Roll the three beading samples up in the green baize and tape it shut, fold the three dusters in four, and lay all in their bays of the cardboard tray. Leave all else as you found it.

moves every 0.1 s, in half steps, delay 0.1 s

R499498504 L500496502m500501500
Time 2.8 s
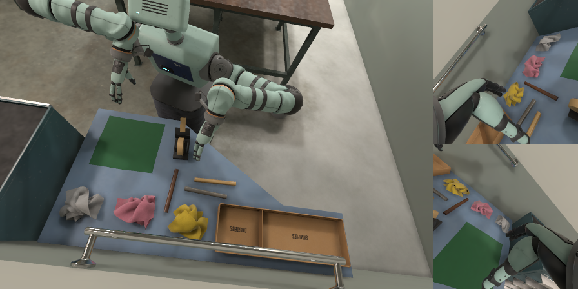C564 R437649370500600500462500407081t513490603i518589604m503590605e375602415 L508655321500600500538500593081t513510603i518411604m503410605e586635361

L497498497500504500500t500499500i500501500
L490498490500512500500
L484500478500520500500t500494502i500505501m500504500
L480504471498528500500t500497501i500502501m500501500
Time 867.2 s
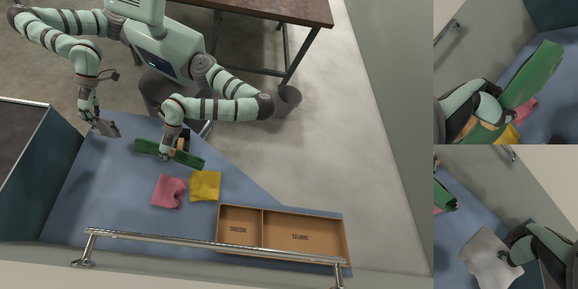C564 R413659347498600493475493403000t513536603i518548605m504548605e356620414 L476678322500600501526499597010t513473604i518449604m503451605e557630350

B499503500
B499505501
B498506501
B497506501
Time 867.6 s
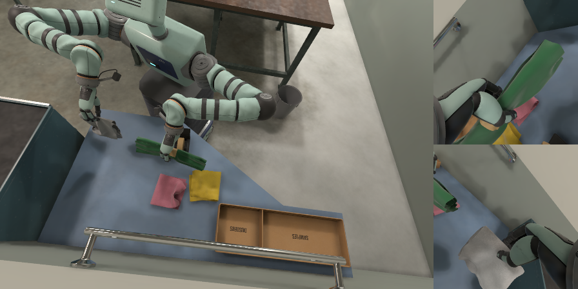C564 R414659347498600493475493403000t513536603i518548605m504548605e358620414 L477678321500600501525499597010t513473604i518449604m503451605e559630349

B498507501
B498508501
R500498502 B497508501
B497509501
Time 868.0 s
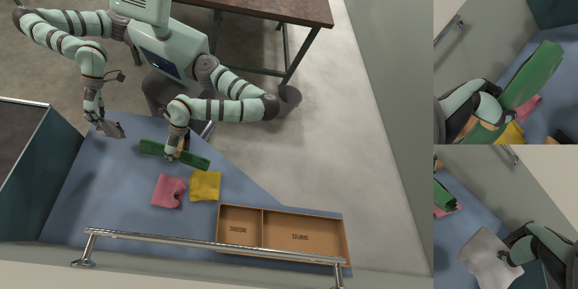C564 R418659346498600493475493403000t513536603i518548605m504548605e361620413 L481678321500600501525499597010t513473604i518449604m503451605e562630349

B497510501
B496510502
B496509502
B497509501
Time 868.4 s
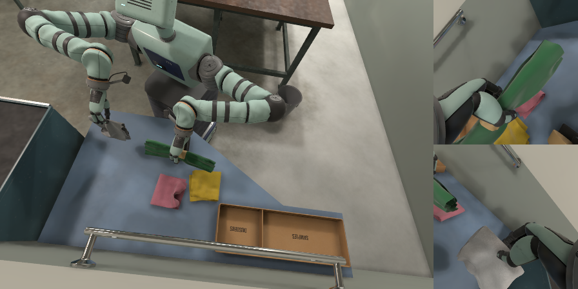C564 R423659345498600493476493403000t513536603i518548605m504548605e366620411 L486678320500600501525499597010t513473604i518449604m503451605e567630349

B497510501
B497510501
B497509501
B497508502
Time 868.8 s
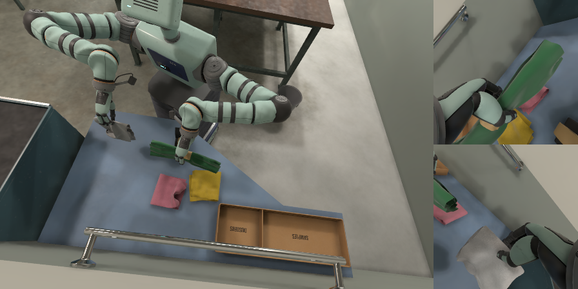C564 R427659344498600493476493403000t513536603i518548605m504548605e371620410 L491678319500600501524499597010t513473604i518449604m503451605e572630348

B497508502
B498507501
B498506500
B498505501
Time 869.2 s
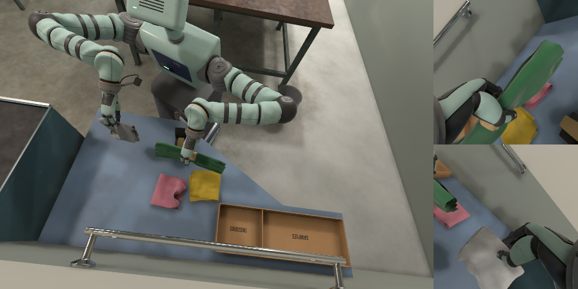C564 R432659343498600493476493403000t513536603i518548605m504548605e374620409 L495678319500600501524499597010t513473604i518449604m503451605e576630348

B499504501
B499503500
B499502500
hold
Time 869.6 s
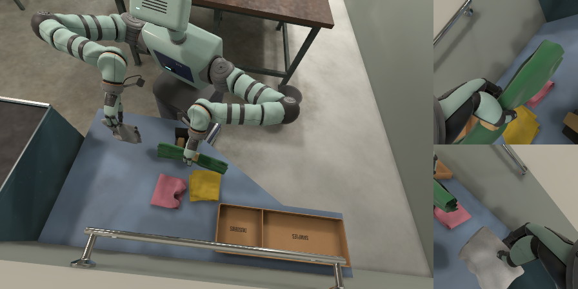C564 R434659342498600493477493403000t513536603i518548605m504548605e376620408 L498678318500600501524499597010t513473604i518449604m503451605e578630347

B500501500
B500502500
B499502500
B499503501
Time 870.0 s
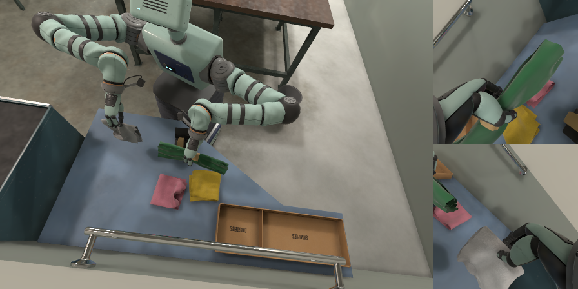C564 R434659342498600493477493403000t513536603i518548605m504548605e377620408 L498678318500600501524499597010t513473604i518449604m503451605e579630347

B499505501
B498506501
B497506501
B497507501
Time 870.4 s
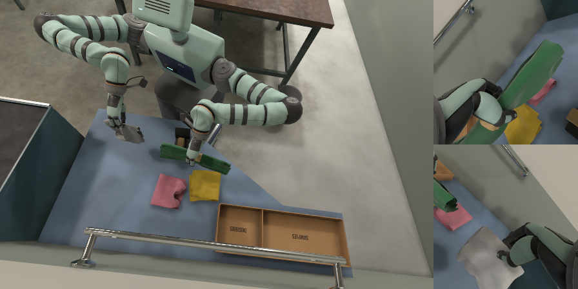C564 R437659342498600493477493403000t513536603i518548605m504548605e379620407 L500678318500600501524499597010t513473604i518449604m503451605e581630347

B498508501
B497509501
B497509501
B497509501
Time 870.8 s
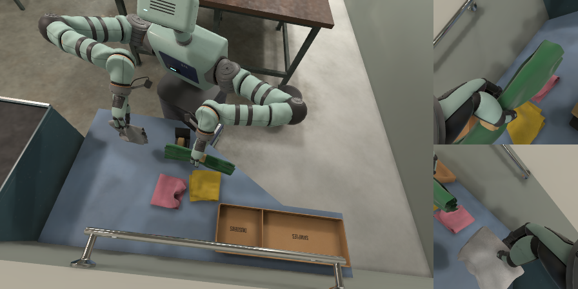C564 R441659341498600493477493403000t513536603i518548605m504548605e383620407 L504678317500600501523499597010t513473604i518449604m503451605e585630347

B497510502
B497510502
B497510501
B496509501
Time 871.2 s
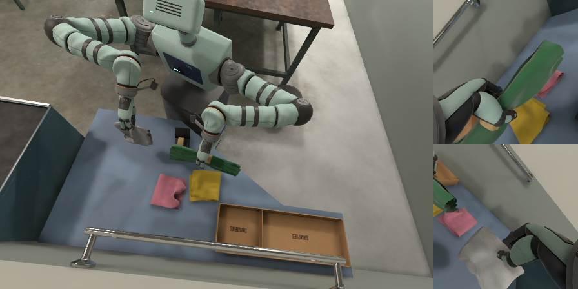C564 R446659340498600493478493403000t513536603i518548605m504548605e388620405 L510678316500600501523499597010t513473604i518449604m503451605e590630346

B497509501
B497509501
B497508501
B498507501
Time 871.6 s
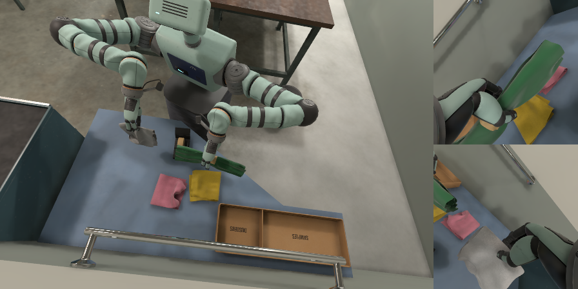C564 R450659339498600493478493403000t513536603i518548605m504548605e392620404 L514678316500600501523499597010t513473604i518449604m503451605e595630346

B498506501
B498505501
B498505501
B499504501
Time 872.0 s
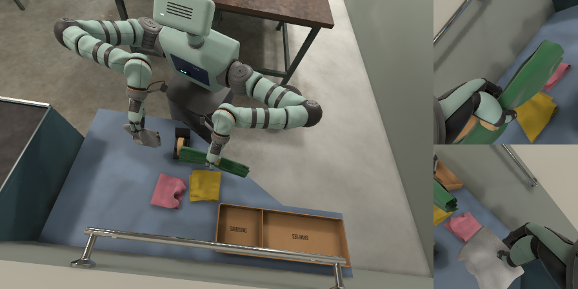C564 R454659338498600493478493403000t513536603i518548605m504548605e395620403 L518678315500600501522499598010t513473604i518449604m503451605e598630346

hold
B500501500
hold
B499501500
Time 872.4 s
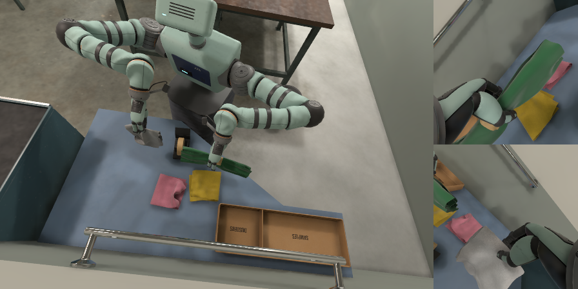C564 R455659338498600493478493403000t513536603i518548605m504548605e396620403 L519678315500600501522499598010t513473604i518449604m503451605e599630346

B499502500
B499504500
B498505501
B498505501
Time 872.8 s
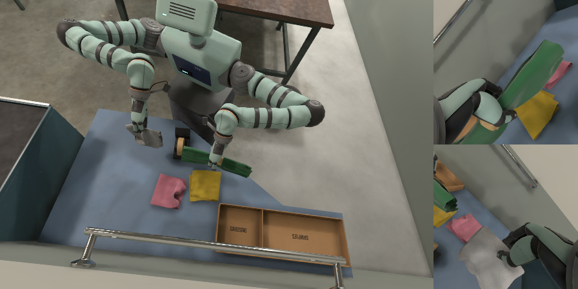C564 R456659338498600493478493403000t513536603i518548605m504548605e398620403 L520678315500600501522499598010t513473604i518449604m503451605e600630346

B498506501
B498507501
B497508501
B497509501
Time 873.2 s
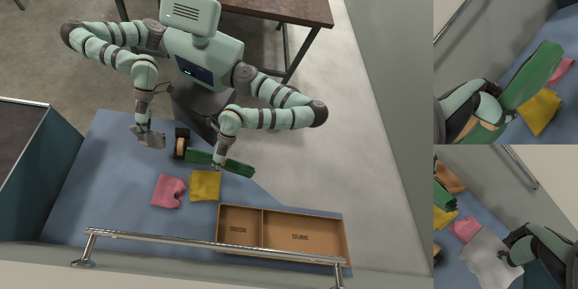C564 R459659337498600493479493403000t513536603i518548605m504548605e401620402 L523678314500600501522499598010t513473604i518449604m503451605e604630345

B497509501
B497509501
B497510502
B497510502
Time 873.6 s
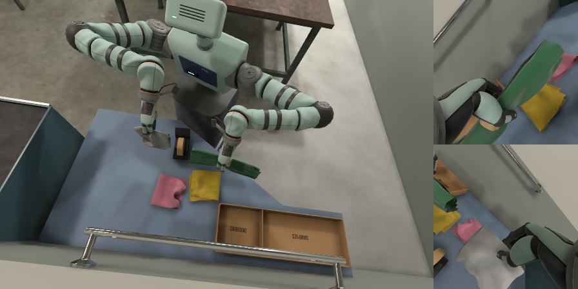C564 R464659336498600493479493402000t513536603i518548605m504548605e405620401 L528678314500600501521499598010t513473604i518449604m503451605e608630345

B497510501
B497509501
B497509501
B497509501
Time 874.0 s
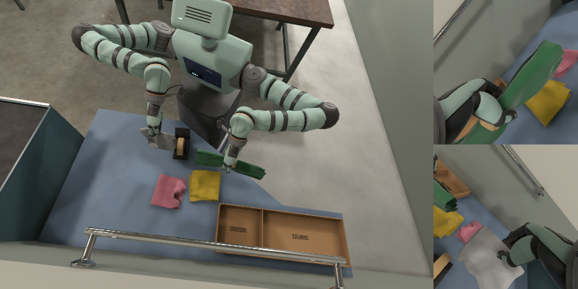C564 R469659335498600493480493402000t513536603i518548605m504548605e410620399 L533678313500600501521499598010t513473604i518449604m503451605e613630345

B497508501
B497507501
B497507501
B498506501
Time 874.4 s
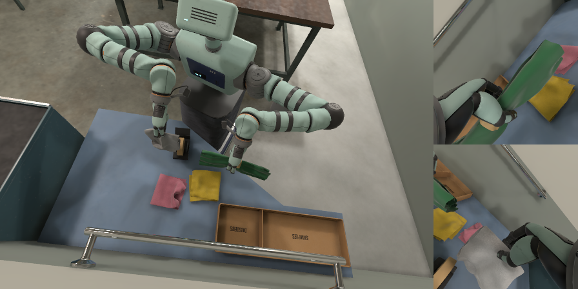C564 R473659335498600493480493402000t513536603i518548605m504548605e414620399 L538678312500600501521499598010t513473604i518449604m503451605e617630344

B499505501
B499504501
B499503500
hold
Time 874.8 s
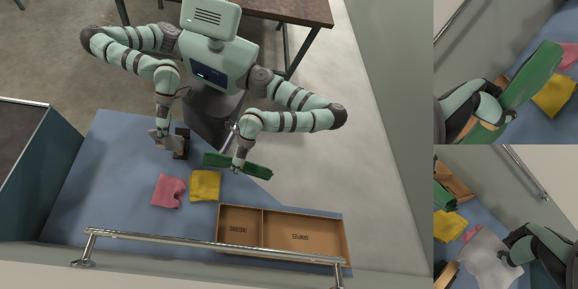C564 R476659334499600493480493402000t513536603i518548605m504548605e416620398 L540678312500600501520499598010t513473604i518449604m503451605e620630344

hold
B499501501
B499503501
B499505501
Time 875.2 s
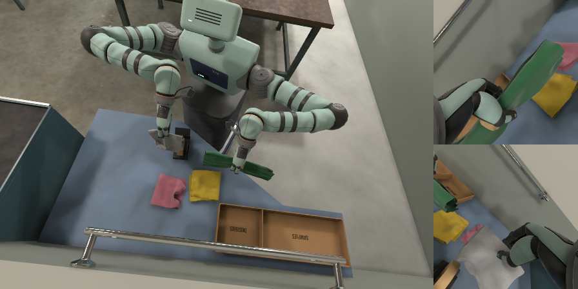C564 R476659334499600493480493402000t513536603i518548605m504548605e417620398 L541678312500600501520499598010t513473604i518449604m503451605e621630344

B498506501
B497507501
B497508501
B497509501
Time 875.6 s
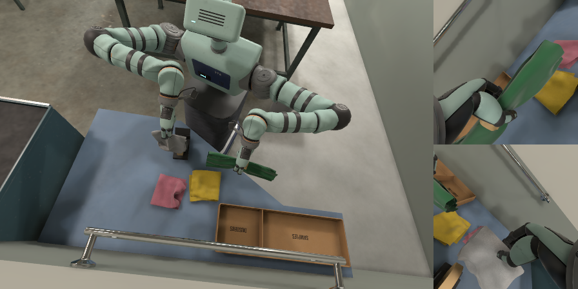C564 R480659333499600493480493402000t513536603i518548605m504548605e420620397 L544678312500600501520499598010t513473604i518449604m503451605e624630344

B497509501
B497509501
B497509501
B497508501
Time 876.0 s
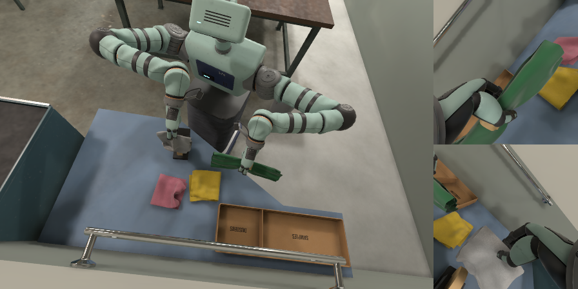C564 R484659333499600493481493402000t513536603i518548605m504548605e424620396 L549678311500600501520499598010t513473604i518449604m503451605e628630344

B498507501
B498506501
B499504501
hold
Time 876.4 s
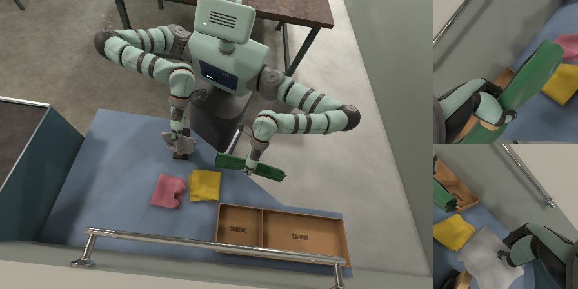C564 R488659332499600493481493402000t513536603i518548605m504548605e428620395 L553678311500600501519499598010t513473604i518449604m503451605e632630344

B500501500
hold
B501502500
B502504501
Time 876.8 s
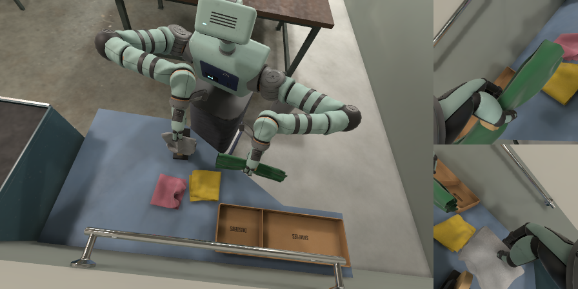C564 R488659332499600493481493402000t513536603i518548605m504548605e428620395 L553678310500600501519499598010t513473604i518449604m503451605e633630344

B502505501
B502506501
B503507501
B504508501
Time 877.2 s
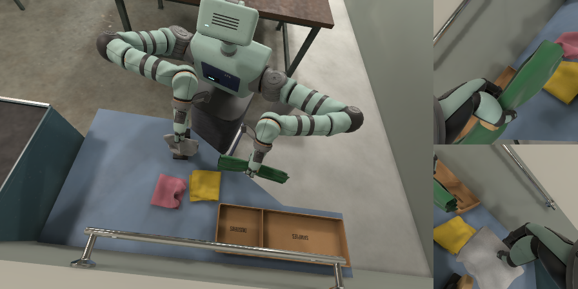C564 R490659330499600493481493402000t513536603i518548605m504548605e430620393 L555678309500600501519499598010t513473604i518449604m503451605e634630342

B504509501
B504509501
B504509501
B504509501
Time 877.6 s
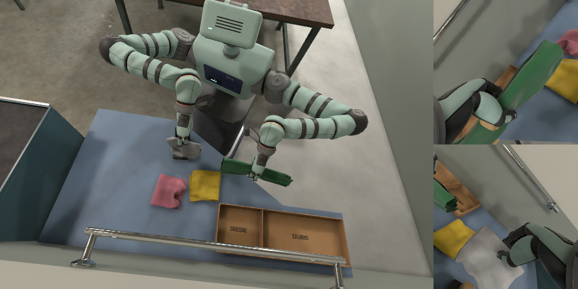C564 R494659326499600493482493402000t513536603i518548605m504548605e433620389 L558678305500600501519499598010t513473604i518449604m503451605e637630339

B504509501
B503508501
B503507501
B503507501
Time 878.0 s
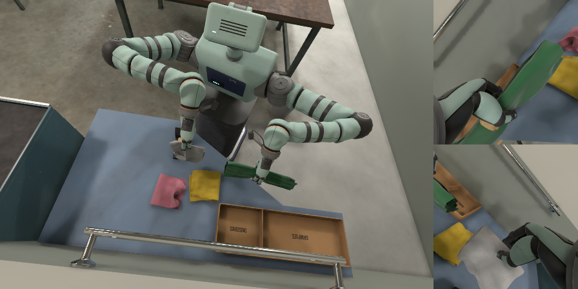C564 R497659323499600493482493402000t513536603i518548605m504548605e436620386 L562678302500600501518499598010t513473604i518449604m503451605e640630336

B503506501
B502505501
B501503501
B501502500
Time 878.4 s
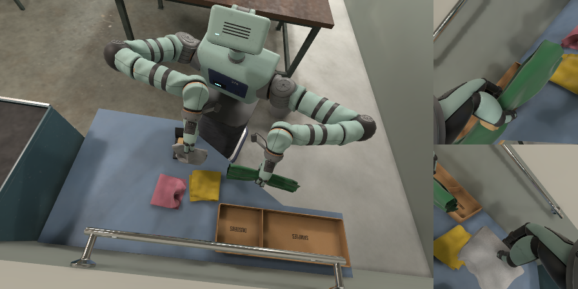C564 R499659321499600493482493402000t513536603i518548605m504548605e438620383 L564678300500600501518499598010t513473604i518449604m503451605e643630334

hold
hold
B501502500
B502504501
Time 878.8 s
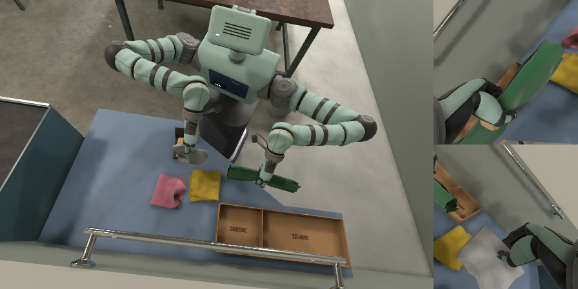C564 R499659320499600493482493402000t513536603i518548605m504548605e438620383 L564678300500600501518499598010t513473604i518449604m503451605e643630334

B502505501
B502506501
B503507501
B504508501
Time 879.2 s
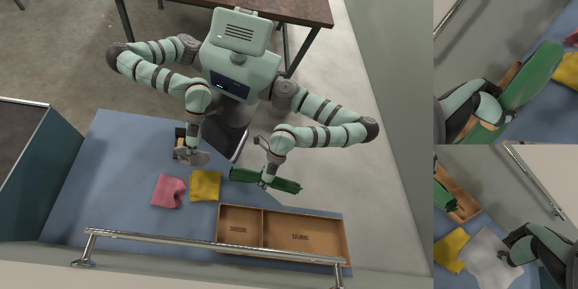C564 R501659318499600493483493402000t513536603i518548605m504548605e440620381 L566678298500600501518499598010t513473604i518449604m503451605e645630332

B504509501
B504509501
B504509501
B504509501
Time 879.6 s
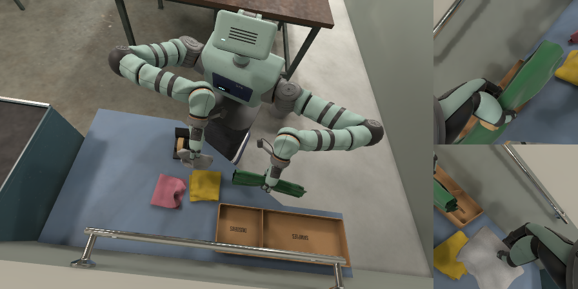C564 R504659315499600493483493402000t513536603i518548605m504548605e443620377 L569678295500600501518499598010t513473604i518449604m503451605e648630329

B504509501
B503508501
B503508501
B503507501
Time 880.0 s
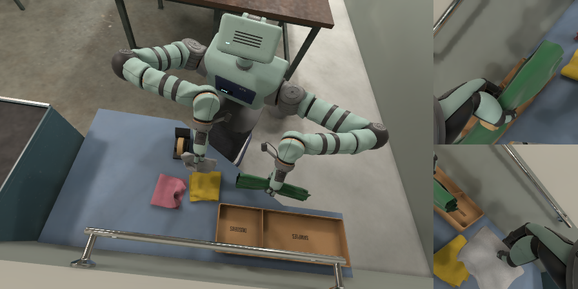C564 R507659312499600493483493402000t513536603i518548605m504548605e446620374 L573678292500600501517499599010t513473604i518449604m503451605e651630327

B503506501
B502505501
B501503500
B501502500
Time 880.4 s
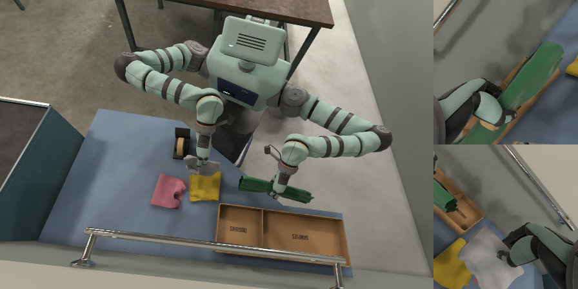C564 R510659309499600493484493402000t513536603i518548605m504548605e448620371 L575678289500600501517499599010t513473604i518449604m503451605e653630325

hold
hold
B501502500
B502504501
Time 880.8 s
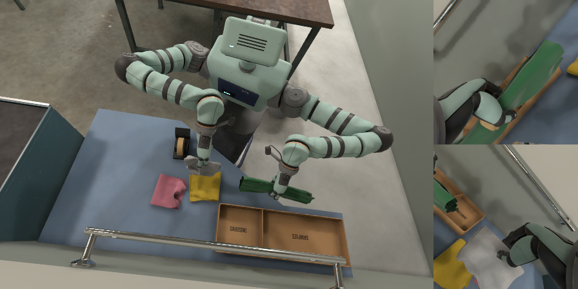C564 R510659309499600493484493402000t513536603i518548605m504548605e448620371 L575678289500600501517499599010t513473604i518449604m503451605e654630324

B502505501
B502506501
B503507501
B504508501
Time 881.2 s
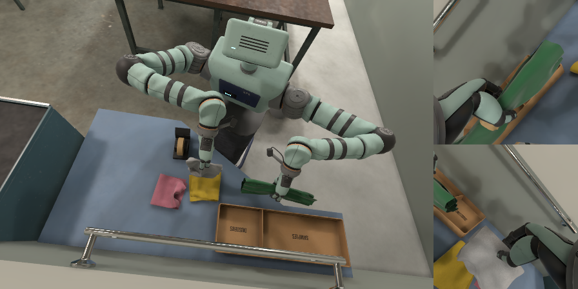C564 R512659307499600493484493402000t513536603i518548605m504548605e450620369 L577678287500600501517499599010t513473604i518449604m503451605e656630323

B504508501
B504509501
B504509501
B504509501
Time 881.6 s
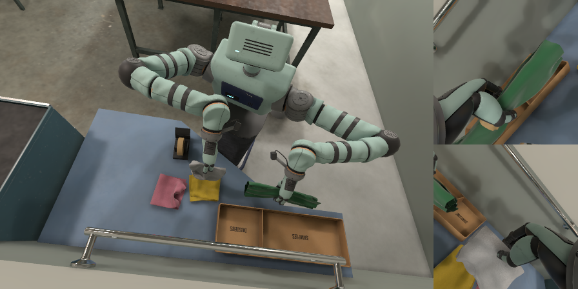C564 R515659304499600493484493402000t513536603i518548605m504548605e453620365 L580678284500600501516499599010t513473604i518449604m503451605e659630320

B504509501
B503508501
B503508501
B503507501
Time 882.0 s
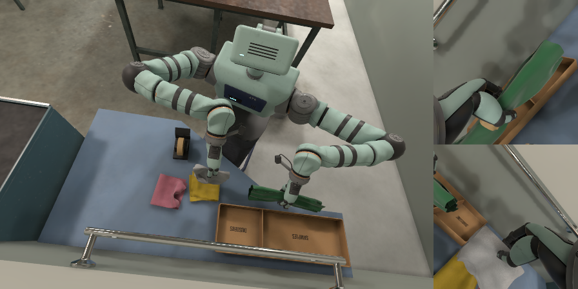C564 R518659300499600493484493401000t513536603i518548605m504548605e456620362 L584678281500600501516499599010t513473604i518449604m503451605e662630317

B503506501
B502505501
B501503501
B501502500
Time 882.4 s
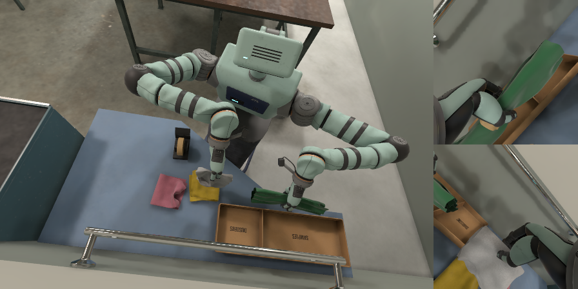C564 R521659298499600493485493401000t513536603i518548605m504548605e458620359 L586678279500600501516499599010t513473604i518449604m503451605e664630315

hold
hold
B501502501
B502504501
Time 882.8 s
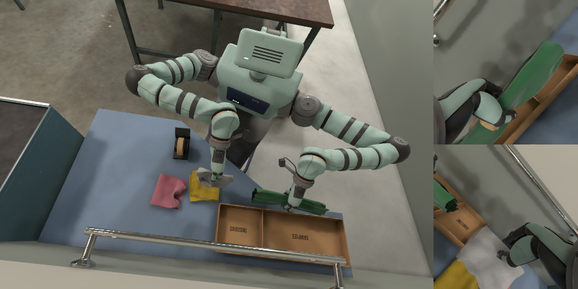C564 R521659298499600493485493401000t513536603i518548605m504548605e458620359 L587678279500600501516499599010t513473604i518449604m503451605e665630315

B502505500
B502506501
B503507501
B503507501
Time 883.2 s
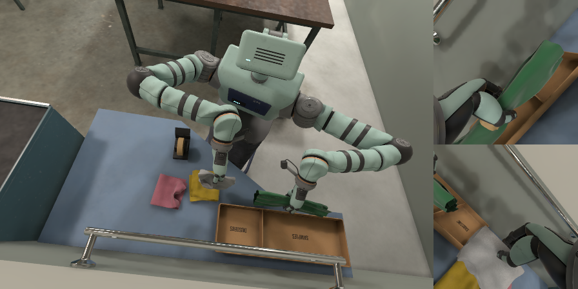C564 R523659296499600493485493401000t513536603i518548605m504548605e460620357 L589678277500600501515499599010t513473604i518449604m503451605e667630313

B504508501
B504509501
B504509501
B504509501
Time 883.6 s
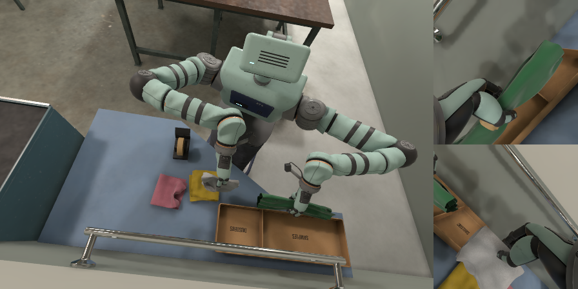C564 R526659293499600493485493401000t513536603i518548605m504548605e463620353 L591678274500600501515499599010t513473604i518449604m503451605e669630311

B504509501
B504509501
B503508501
B503507501
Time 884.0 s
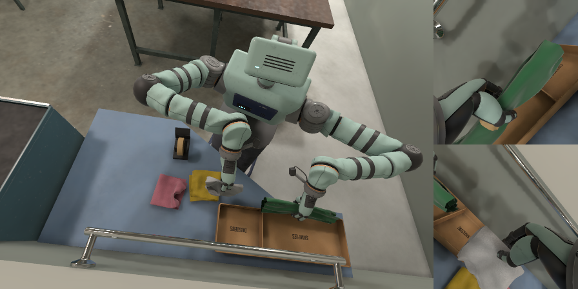C564 R529659289499600493486493401000t513536603i518548605m504548605e466620350 L595678271500600501515499599010t513473604i518449604m503451605e673630308

B503507501
B502505501
B502504501
hold
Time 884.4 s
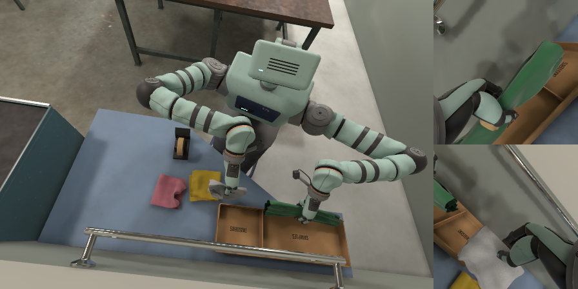C564 R532659287499600493486493401000t513536603i518548605m504548605e468620347 L598678269500600501515499599010t513473604i518449604m503451605e675630306

hold
B500501500
B501502500
B501503500
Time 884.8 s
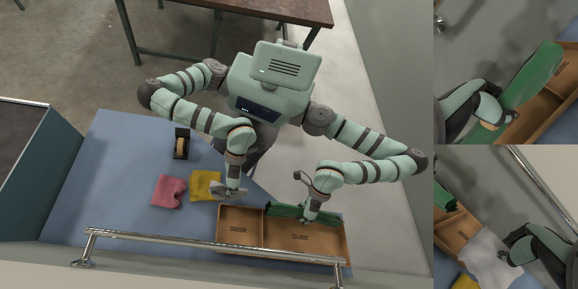C564 R532659286499600493486493401000t513536603i518548605m504548605e469620346 L598678268500600501514499599010t513473604i518449604m503451605e676630305

B502504501
B503506501
B503507501
B503507501
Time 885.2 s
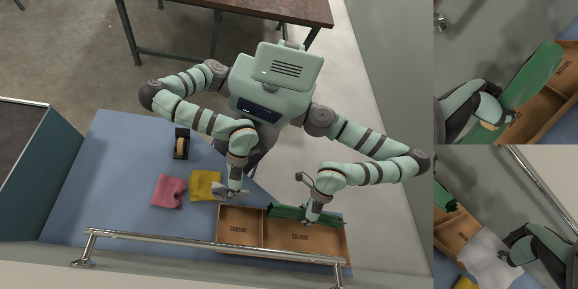C564 R534659285499600493486493401000t513536603i518548605m504548605e471620345 L600678267500600501514499599010t513473604i518449604m503451605e677630304

B503508501
B504509501
B504509501
B504509501
